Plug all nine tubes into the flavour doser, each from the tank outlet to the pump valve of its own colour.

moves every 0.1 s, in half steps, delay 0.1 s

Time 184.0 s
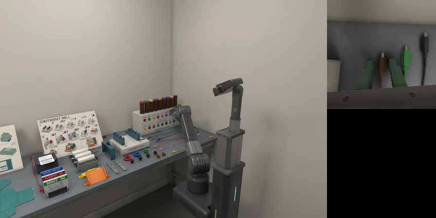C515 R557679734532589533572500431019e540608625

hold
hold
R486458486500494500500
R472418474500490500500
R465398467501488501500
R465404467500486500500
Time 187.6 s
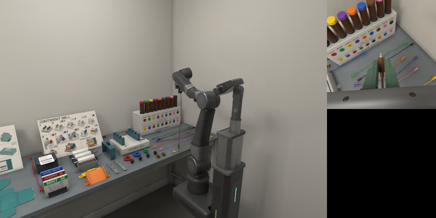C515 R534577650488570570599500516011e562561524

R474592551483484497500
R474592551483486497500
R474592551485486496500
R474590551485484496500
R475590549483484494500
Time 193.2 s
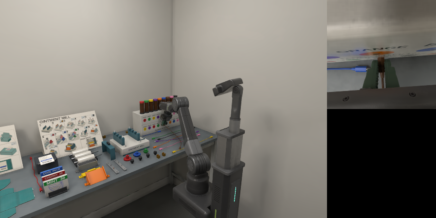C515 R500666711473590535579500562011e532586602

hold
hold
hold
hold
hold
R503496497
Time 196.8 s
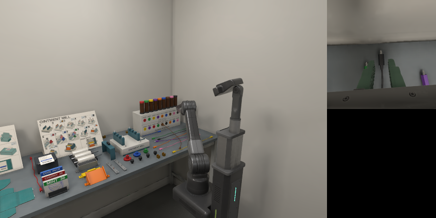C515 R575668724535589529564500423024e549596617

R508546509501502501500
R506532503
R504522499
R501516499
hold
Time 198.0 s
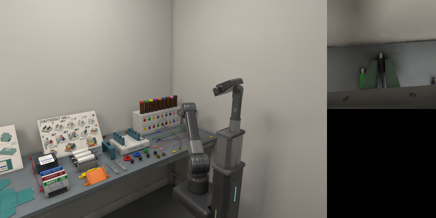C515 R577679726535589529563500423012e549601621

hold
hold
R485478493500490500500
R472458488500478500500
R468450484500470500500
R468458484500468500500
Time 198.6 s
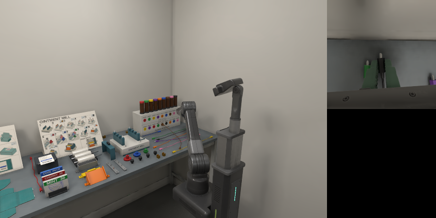C515 R573674725532589532572500430012e549598618

R463464485501466501500
R461468485501464501500
R458470482500464500500
R456474481500466500500
R454480481499466501500
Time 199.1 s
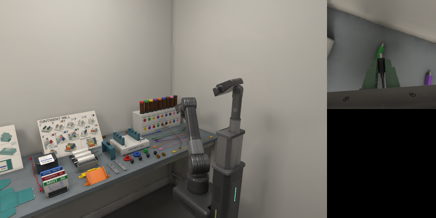C515 R562664720518589542592500461012e547587607

R452484482499464501500
R451488481500464500500
R451490478500466500500
R451494478500466500500
R451496478500466500500
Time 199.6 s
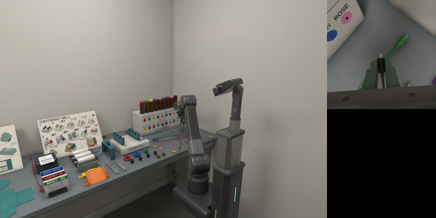C515 R549662716504589545600500490012e546583602

R449498479500464500500
R449500479500464500500
R451502481500466500500
R451502481500466500500
R449502482499464501500
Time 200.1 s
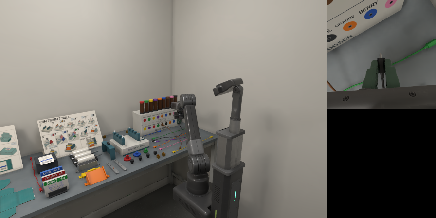C515 R535662711489589544597500524012e544580598

R449502482499464501500
R448504487501466501500
R448506492501466501500
R450510504500470500500
R456512515500476500500
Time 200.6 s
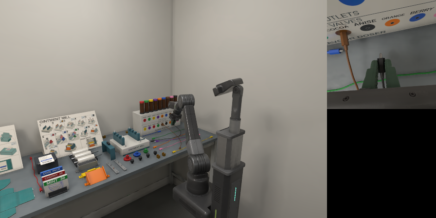C515 R521664708475589538584500555012e542580598

R472506511500486500500
hold
hold
hold
hold
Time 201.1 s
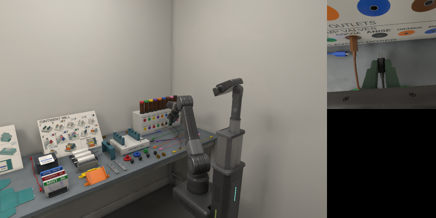C515 R516666710472589535579500562012e539583601

hold
R501498499
hold
R501498499
hold
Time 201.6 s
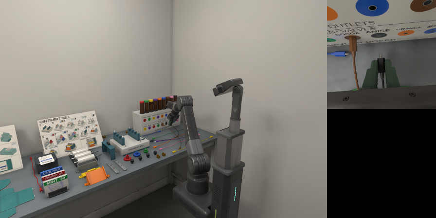C515 R516666710472589535579500562012e540583601

hold
hold
R487496513
R476496527
R474500528
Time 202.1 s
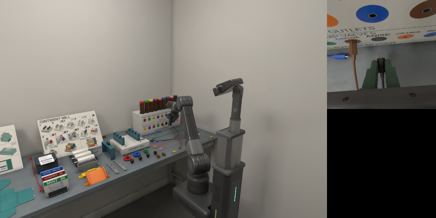C515 R514666714472589535579500562012e538586604

R480498522503500500500
R483498520
R481496521
R480498522
R477498528
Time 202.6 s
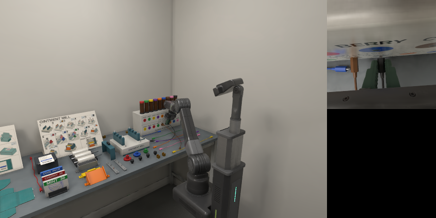C515 R510666718473590534579500562012e536590608

R481498524
R484498518
R494498508507500504500
R503498497506500503500
R503498494
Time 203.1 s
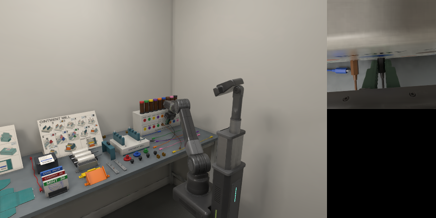C515 R510666719473590534579500562012e535591609

R502496493
R500496494500500500500
hold
R501496496500500500512
hold
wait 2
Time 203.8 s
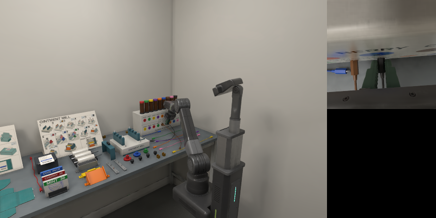C515 R510666719473589535579500562012e536590608

hold
hold
R501496496
R507478487
R512460478500496500500
R512458466500484500500
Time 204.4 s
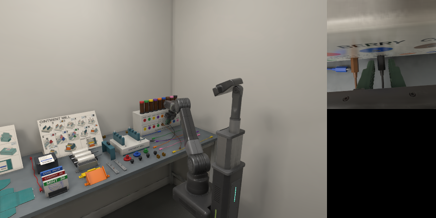C515 R511664718473590535579500562024e536589607

R505468459500472500500
R494478453500464500500
R481486449500464500500
R474492447500464500500
R470494449500464500500
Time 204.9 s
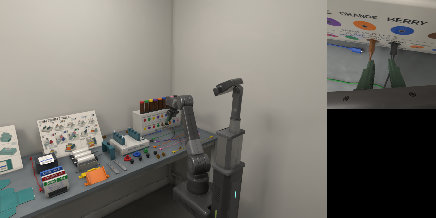C515 R511656706464589527561500580024e540582600

R470496451500464500500
R470496451500464500500
R468500450499464501500
R467502451499464501500
R468500453500464500500
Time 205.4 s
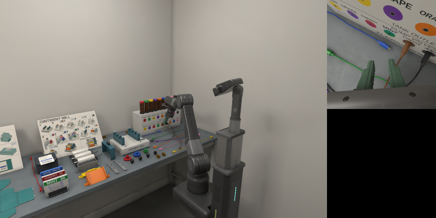C515 R502656693457589513530500596024e539579596

R468502453500464500500
R468504453500464500500
R468506453500464500500
R468508453500464500500
R470510454499464501500
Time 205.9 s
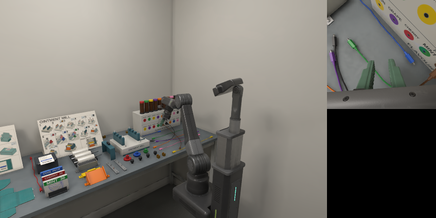C515 R493657680455589498495500600024e536578593

R470514454499464501500
R471518456500464500500
R472520457500464500500
R474524459500464500500
R475528460500468500500
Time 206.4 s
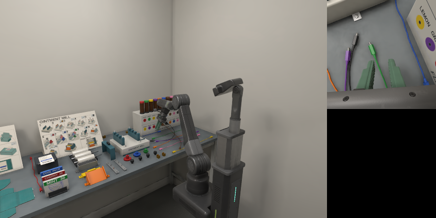C515 R485662669458589482461500592024e531579593

R478530463500472500500
R488518479500484500500
hold
R501498499
hold
R500502497500498500500
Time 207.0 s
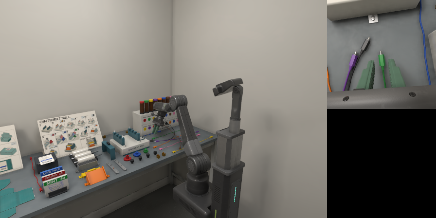C515 R480668662463589474443500582024e528581594

R496522496500494500500
R492542494499490501500
R493544493499492501500
R496536493
R497524494
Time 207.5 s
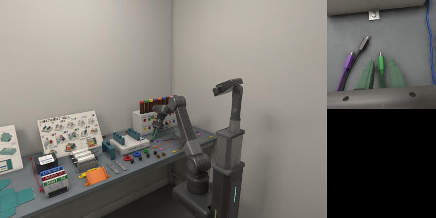C515 R479675661464589471439501579024e526584596

R499516496
R500508497
hold
hold
R500500500501500499476
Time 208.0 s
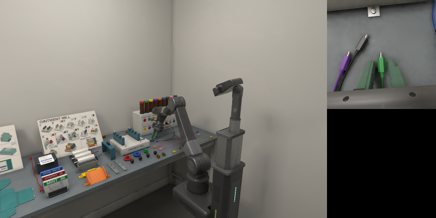C515 R478679660464589471439500579024e525585597

hold
hold
hold
hold
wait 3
R504476501500510500500
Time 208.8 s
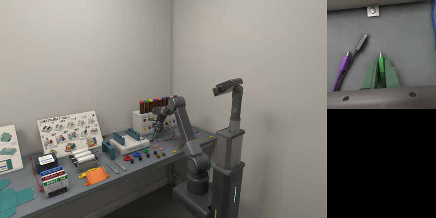C515 R478679660464589472439500579012e525585597

R507450507500522500500
R508442509501530501500
R507448510500534500500
R508452511500534500500
R507452513500534500500
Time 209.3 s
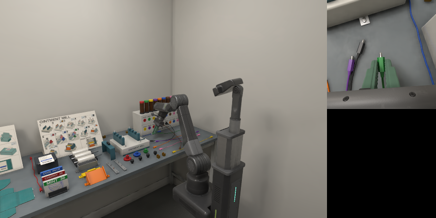C515 R480667663458589481460500592012e529579592

R510452513500536500500
R512454516500536500500
R515456519501536501500
R517458520501536501500
R522464523500536500500
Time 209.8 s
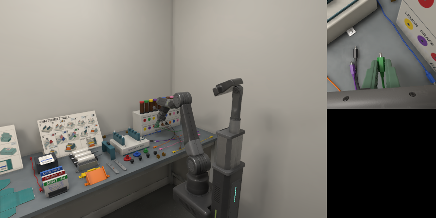C515 R483655668454589497493500600012e534574585

R525468529500534500500
R529478533500534500500
R531486534500536500500
R532496536500536500500
R533504537501536499500
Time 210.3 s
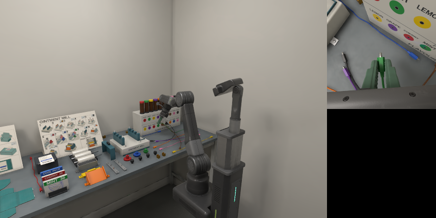C515 R491649678456589514531500595012e538572582

R531514537501536499500
R525518537500536500500
R519524537500534500500
R514532534501534499500
R508536528503536500500
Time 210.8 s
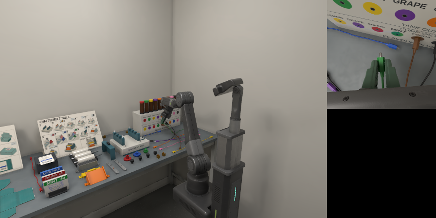C515 R498654688463589526558500581012e537573585

R501538524501536501500
R494542523500530500500
R491544520500524500500
R494526508500514500500
R499506501
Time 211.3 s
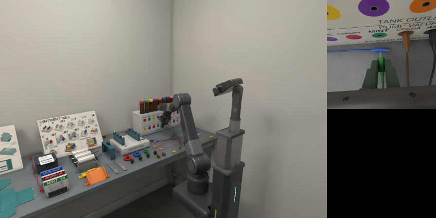C515 R497666695471589536579500562012e533577590

hold
hold
R500498497
hold
R496498504
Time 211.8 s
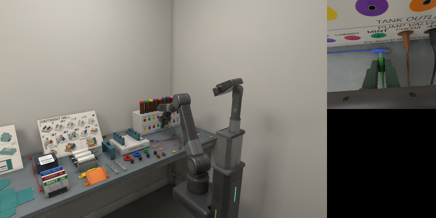C515 R497666695472589536579500561012e533577590

R484498518501500499500
R476498527
R477498525
R483498522
R484498521
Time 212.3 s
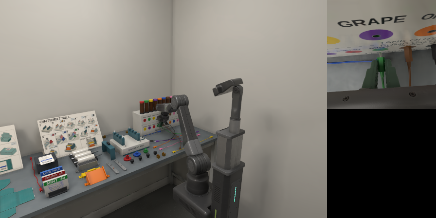C515 R492666701472589536579499562012e530581594

R481498521
R478498527
R477498528
R481498524
R488498517
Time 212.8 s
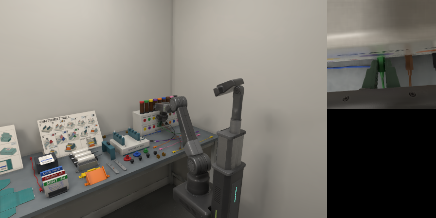C515 R490666703474591533579500562012e527585598

R497498503507500504500
R503498497506500503500
R503498494
hold
hold
